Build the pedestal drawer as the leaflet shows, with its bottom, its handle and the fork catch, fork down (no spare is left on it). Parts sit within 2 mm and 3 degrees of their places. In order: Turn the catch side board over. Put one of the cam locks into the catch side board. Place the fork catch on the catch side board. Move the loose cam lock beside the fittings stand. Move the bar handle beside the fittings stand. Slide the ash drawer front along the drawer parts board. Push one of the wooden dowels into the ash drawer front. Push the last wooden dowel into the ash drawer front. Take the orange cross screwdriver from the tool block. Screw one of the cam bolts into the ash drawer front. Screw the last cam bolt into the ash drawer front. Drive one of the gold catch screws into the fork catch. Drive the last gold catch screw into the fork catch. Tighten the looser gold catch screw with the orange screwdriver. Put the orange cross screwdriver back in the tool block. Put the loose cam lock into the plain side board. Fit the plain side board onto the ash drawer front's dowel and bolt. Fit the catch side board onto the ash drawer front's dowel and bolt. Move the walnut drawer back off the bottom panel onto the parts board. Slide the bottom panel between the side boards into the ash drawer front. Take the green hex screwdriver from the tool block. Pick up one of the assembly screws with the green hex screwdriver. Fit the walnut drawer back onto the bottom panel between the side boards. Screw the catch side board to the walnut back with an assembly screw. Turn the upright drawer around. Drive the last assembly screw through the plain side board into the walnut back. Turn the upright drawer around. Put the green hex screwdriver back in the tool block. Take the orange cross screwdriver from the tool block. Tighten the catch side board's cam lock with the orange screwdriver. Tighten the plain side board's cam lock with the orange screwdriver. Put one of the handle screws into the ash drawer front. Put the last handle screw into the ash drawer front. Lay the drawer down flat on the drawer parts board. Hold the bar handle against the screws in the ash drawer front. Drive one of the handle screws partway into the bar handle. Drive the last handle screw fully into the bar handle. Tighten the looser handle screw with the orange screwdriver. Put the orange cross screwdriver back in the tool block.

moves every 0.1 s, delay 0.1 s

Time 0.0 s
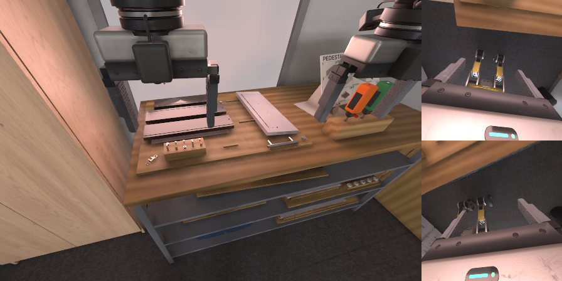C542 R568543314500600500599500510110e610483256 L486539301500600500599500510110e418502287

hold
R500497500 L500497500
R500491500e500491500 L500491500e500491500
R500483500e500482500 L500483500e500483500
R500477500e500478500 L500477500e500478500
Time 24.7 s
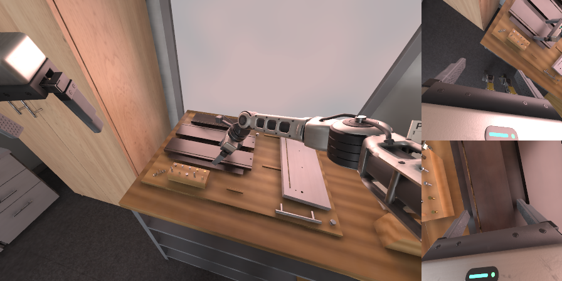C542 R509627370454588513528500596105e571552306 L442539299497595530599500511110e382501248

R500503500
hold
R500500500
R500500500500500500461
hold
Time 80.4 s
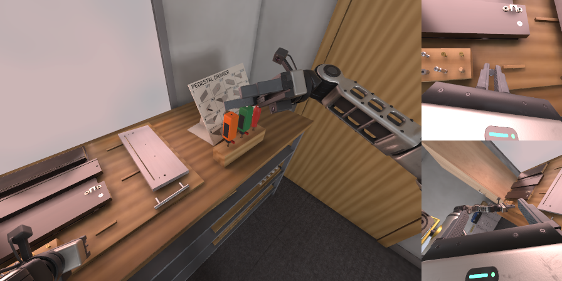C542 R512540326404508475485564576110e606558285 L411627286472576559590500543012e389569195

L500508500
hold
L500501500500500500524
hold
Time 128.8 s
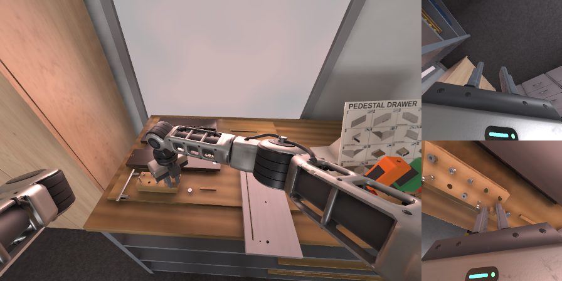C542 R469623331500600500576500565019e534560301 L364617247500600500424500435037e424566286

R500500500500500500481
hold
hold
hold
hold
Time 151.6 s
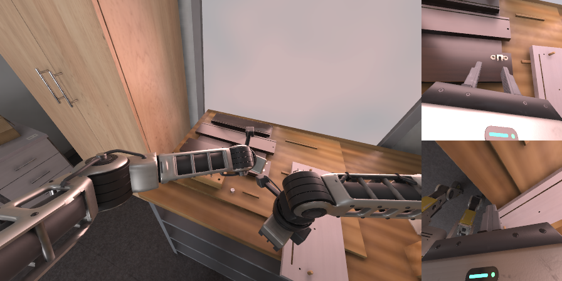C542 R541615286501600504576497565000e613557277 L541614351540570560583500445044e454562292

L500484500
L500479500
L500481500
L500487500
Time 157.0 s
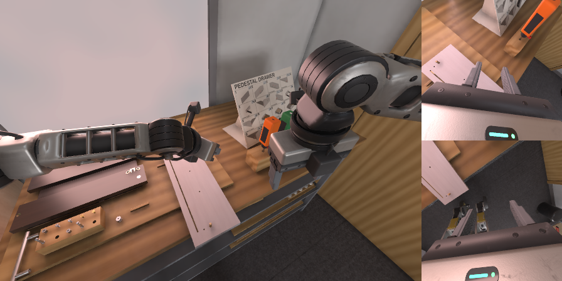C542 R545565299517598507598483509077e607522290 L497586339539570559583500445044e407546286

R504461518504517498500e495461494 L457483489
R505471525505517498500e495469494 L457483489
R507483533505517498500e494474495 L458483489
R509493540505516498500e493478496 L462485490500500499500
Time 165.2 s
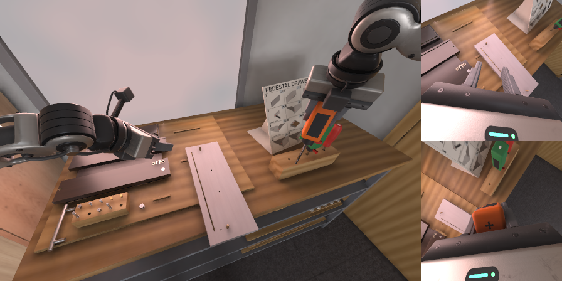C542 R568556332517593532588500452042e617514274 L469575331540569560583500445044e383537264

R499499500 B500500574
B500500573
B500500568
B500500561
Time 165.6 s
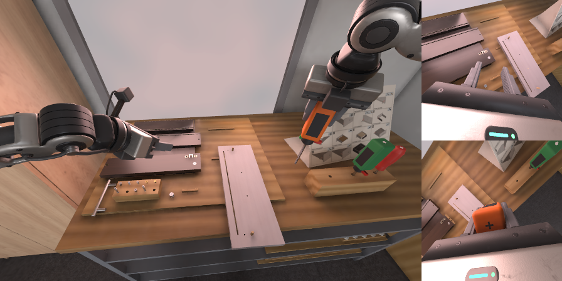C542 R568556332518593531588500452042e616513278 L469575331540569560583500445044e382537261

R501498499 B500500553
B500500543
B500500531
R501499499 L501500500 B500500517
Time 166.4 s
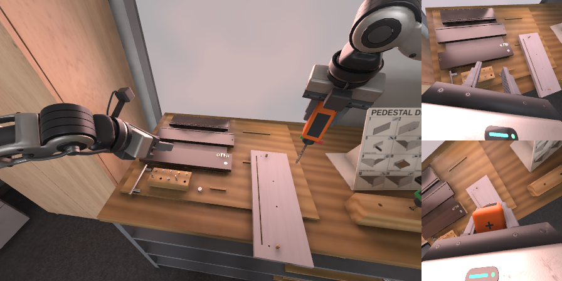C542 R568556332517593532588500452042e618514274 L469575331540569560583500445044e383537265

hold
hold
R492500500500497499500 L493502497499499500500
R481500501500494499500 L484505493497497501500
R466501503500489498500 L472509487495494501500
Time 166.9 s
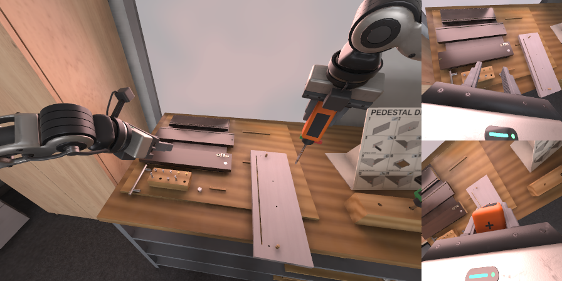C542 R567556332517593532589499454042e617513275 L468575331539570560584500445044e383537264

R455502504500485497500 L462512483494491501500
R449503504500483497500 L456514480493490502500
R448503504500483498500e468487526 L454515479493490502500
R448504504500482498500 L453514478492490502500
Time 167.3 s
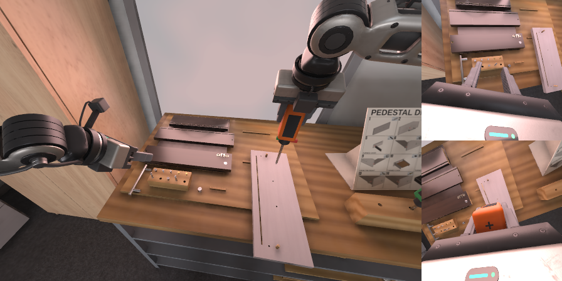C542 R546558334513593535597495476042e603508289 L451581323529577557590497458044e375536247

R447503504500482498500 L453514478492490502500
R447503504500482499500 L454515479492490502500
R447503504499481499500 L454515479492490502500
R447503503499481499500e462498517 L454514478492490502500
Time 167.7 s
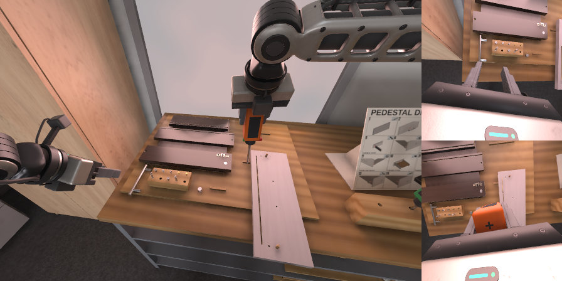C542 R522560336506593538600492504042e587507299 L430588313519584551596495472044e372534229

R446504503500482500500e462499515 L454514478492489502500
R447504503500482501500e462502513 L453514478492489502500
R447503504499481501500e462504511 L453514478493490502500
R447503504499481501500e461506509 L454514478493490502500
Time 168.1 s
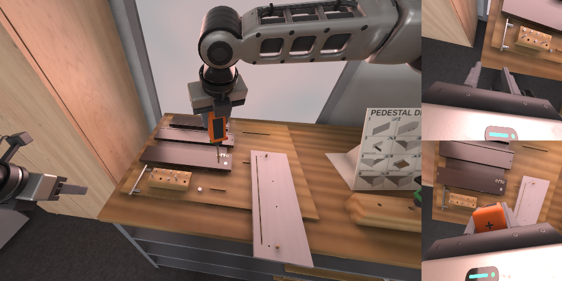C542 R499562337496593536595492531042e570507305 L409594304509590543599496489044e372531215

R447503503499482501500e461508507 L455514478492490502500
R447503502499482502500e461510505 L456513479492490502500
R447503503499482503500e461511503 L459512481493491502500
R447503503499482503500e460512501 L469509485495493502500
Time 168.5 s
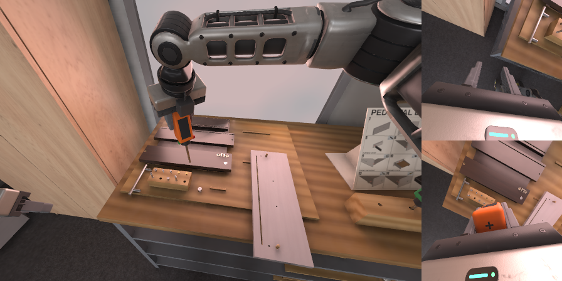C542 R475564338484594532582495557042e552511307 L390600294501594534600498504044e374529207

R448504503498483503500e459513498 L481506490497496502500
R455506502499485503500 L491503496498498501500
R465508502499488502500 L497501499
R480512502499493501500
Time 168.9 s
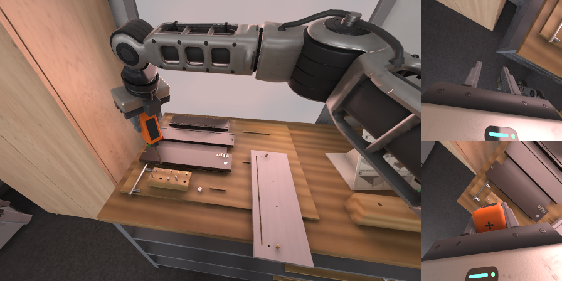C542 R455566339474593525568499574042e539516306 L382602290497596529600500510044e374528206

R492515501500497501500
R499513501
R501508500
R501503500
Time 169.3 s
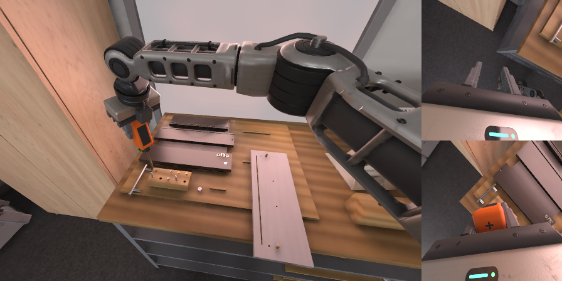C542 R450573340472593523562500578042e534521306 L382602291497596529600500510044e374528206

hold
hold
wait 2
R499500499
R496501499
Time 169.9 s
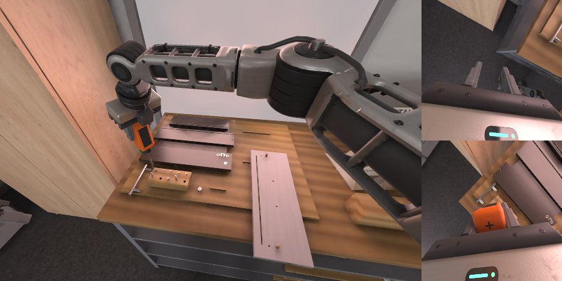C542 R450573340472593523562500578042e534522306 L382602291497596529600500510044e374528206

R493504499
R492505499
R493505499
R496505499
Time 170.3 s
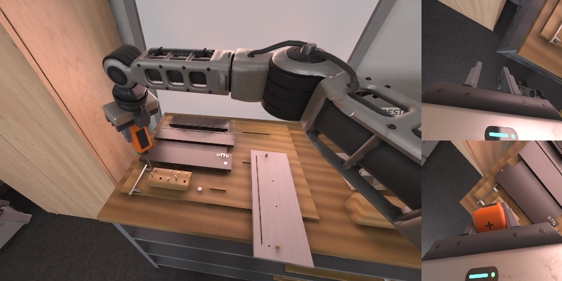C542 R447575339472593522562500578042e531523305 L382602291497596529600500510044e374528206

R498505499
R500504500
R500503500
R501503499
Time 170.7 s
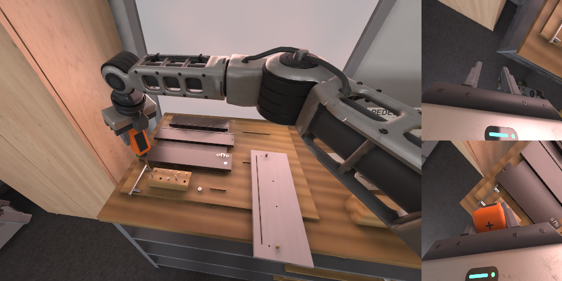C542 R446577339472593523563500578042e530524305 L382602291497596529600500510044e374528206

R501504499
R502506500
R502507500
R501508499
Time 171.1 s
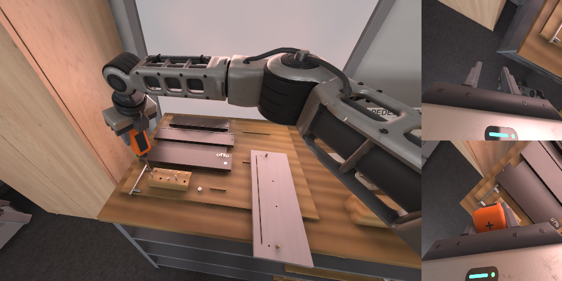C542 R446578339471593523562500578042e531525305 L382602291497596529600500510044e374528206

hold
hold
R500504500
R500502501
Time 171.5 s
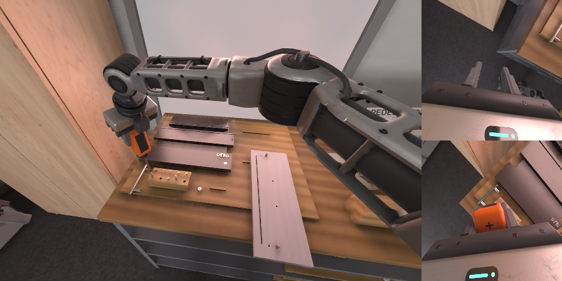C542 R446578339471593523562500578042e531525305 L382602291497596529600500510044e374528206

R499498501
R499493500e497494499
R499486500e498491499
R500484500e498491499 Le499502499
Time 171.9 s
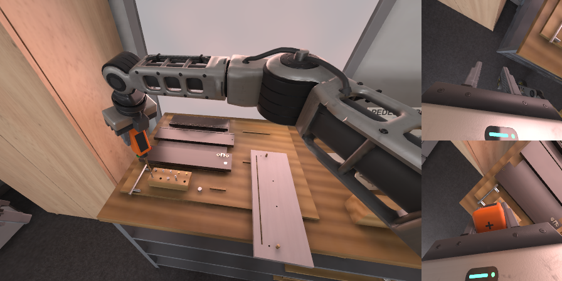C542 R446577339472593522563500578042e530524305 L382602291497596529600500510044e374528206

R500487500e499493499
R500491500e500495499
R500494500
hold
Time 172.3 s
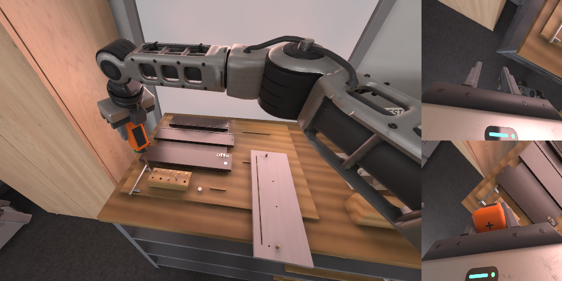C542 R446572339472593522562500578042e530521304 L382602291497596529600500510044e374529206

hold
hold
R501494500 L508501502501501500500
R504488501500501500500 L518501504502503499500
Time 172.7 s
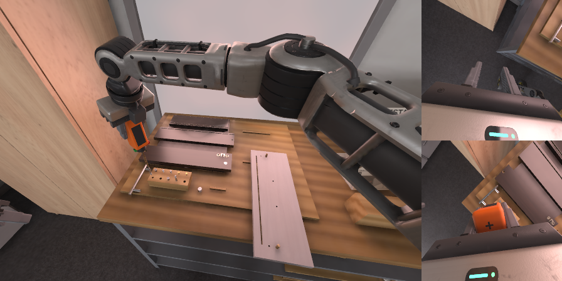C542 R446571339472593522562500578042e530521304 L382602291497596529600500510044e374529206

R514484503500502500500 L532502507502507498500
R526486506500502500500 L543504509503509498500
R538492510500503500500 L550504511504510498500
R546498512500504500500e543494508 L552504512504511498500
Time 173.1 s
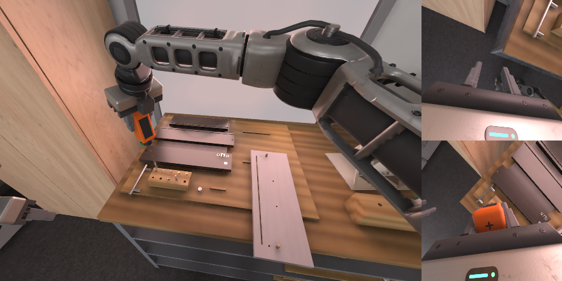C542 R454566341472593524565500576042e536518306 L398604294503594533600497499044e373530210

R549501513501505500500 L552504512504511497500
R549502513501505499500 L552504511504511497500
R549502513500505499500 L552504511505511498500
R549502513500504500500e542500498 L552504512505511498500
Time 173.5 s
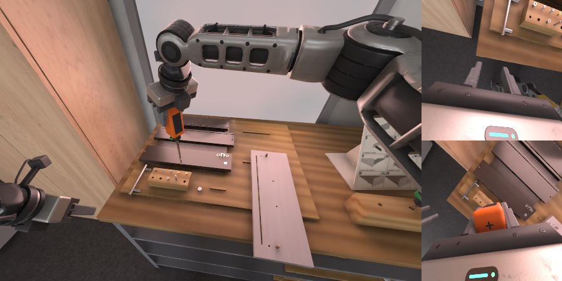C542 R478567348475593527571499571042e560517309 L424605300513591539598494480044e372535226

R549501512500504500500e542500495 L552504511504511497500
R550501512500505500500e540501493 L552504511504511497500
R549501513500505500500e538502491 L552504511504511497500e511513544
R549501513501504500500e535503490 L552504511504510498500
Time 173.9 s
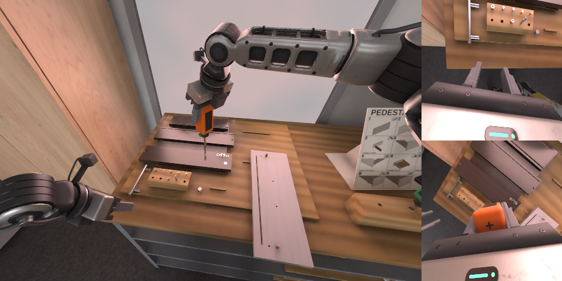C542 R497568353476593529575499566042e574517307 L444607304523588541593492465044e374540240

R549501513501505499500e534504488 L552504511504510498500
R549502513500505499500e531503487 L552504510504511497500
R549502512500504500500 L551503511505511497500
R549501513501505500500 L551503511505511497500
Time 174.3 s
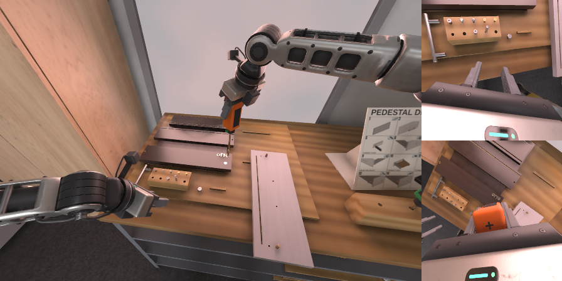C542 R522569359479593531580498560042e592520300 L470609310534584542585492448044e385548263

R549501513501505500500 L552504510504511497500
R549501513500505500500 L552504510504511498500
R547502512500504500500e520504486 L552504510505511498500
R542503511501504500500e516502488 L552503510505511497500
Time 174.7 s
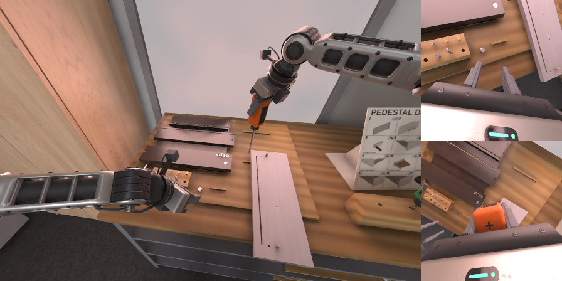C542 R543570365481592533584498555042e603522293 L493611315543580541575493434044e400555278

R531507508501503500500e511504492 L551503510504511497500
R519511505500502499500e507505494 L551504510504511497500
R509510502e502504499 L551504510504511498500
R502506501e501502499 L551504510504511498500
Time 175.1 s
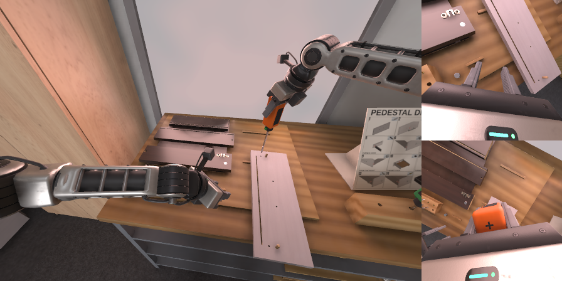C542 R553574367482592534585497552042e606524291 L513613319552577538564494423044e412558285

R500502500 L551503510505510497500
L550504510505510497500
L548505509504510498500
L544509508503510498500
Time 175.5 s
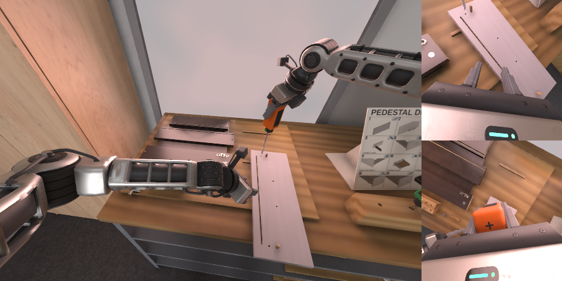C542 R553575368483592534586497552042e606524291 L536615323560572534551498414044e431560291

L532517506503507498500
L518523504502504499500
L507523502
L501520501
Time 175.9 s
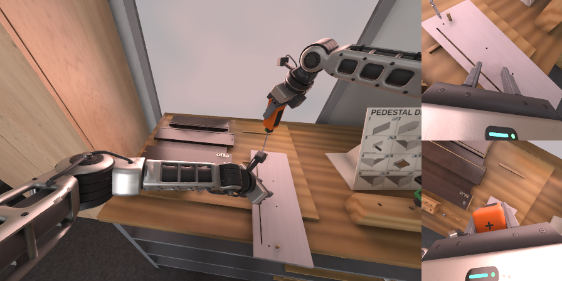C542 R553575368482592534586497552042e606524291 L549622325565570530542500409044e445562292

L499516500
L498515500
L498517500
R501501501500500501500 L497519500
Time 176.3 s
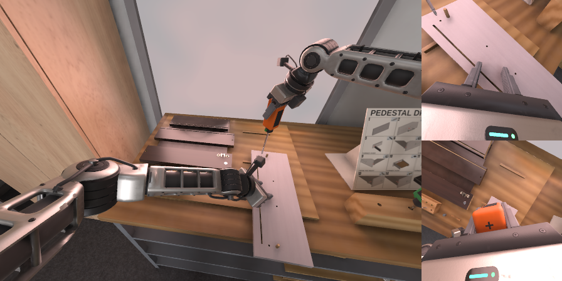C542 R553575368483592534586497552042e606525292 L550625326567568532542502409044e448565291

hold
hold
R500500502
hold
hold
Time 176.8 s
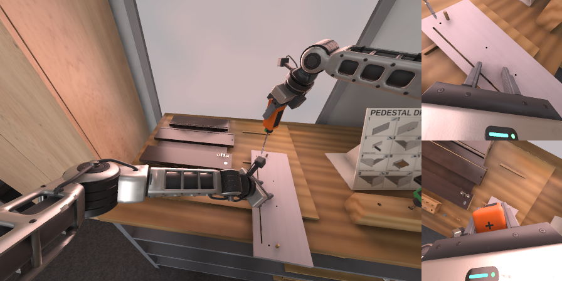C542 R553575368482592535586497552042e606525291 L550625326567567532541503409044e447566291

hold
R501500502
R502501503
hold
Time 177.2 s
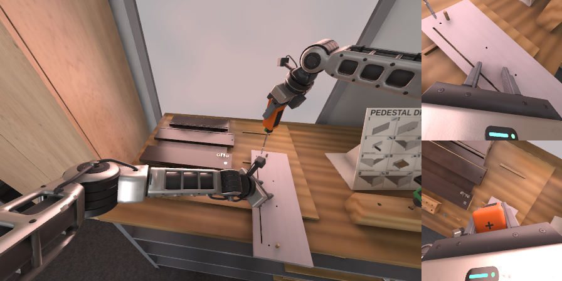C542 R553575368482592535586497552042e606525291 L550625326567567533541503409044e447566291

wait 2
R501501502
R501503501
R501505501
R502507501
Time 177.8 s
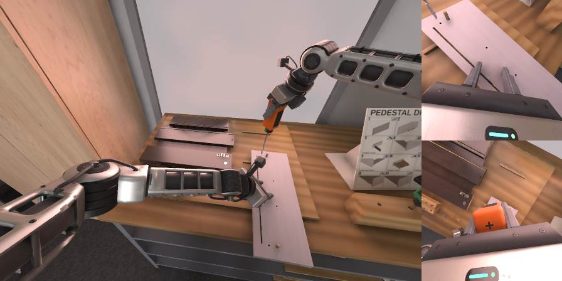C542 R553576368482592535586497552042e606525291 L550625326567567533541503409044e447566291

R502507501
R501505501
R501504502499502499500
R501503502499505500500
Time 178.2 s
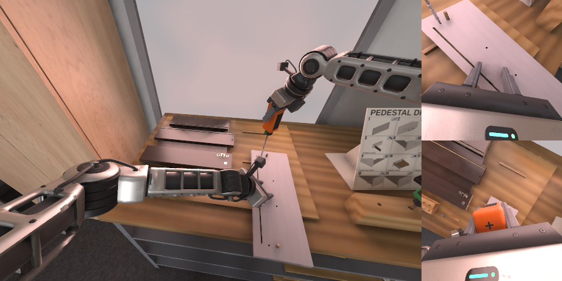C542 R554578368482592535586497551042e606526292 L550625326567567533541503409044e447566291

R501502502500509500500
R502501502500513500500
R502501502500516501500
R502501502500517501500
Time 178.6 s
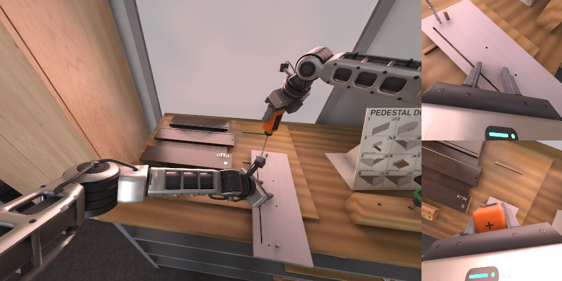C542 R554579368487592536592497540042e606526292 L550625326567567533541503409044e447566291

R502501502500517501500
R502501502500517501500e496496503
R502501502500516501500
R503501502500516501500
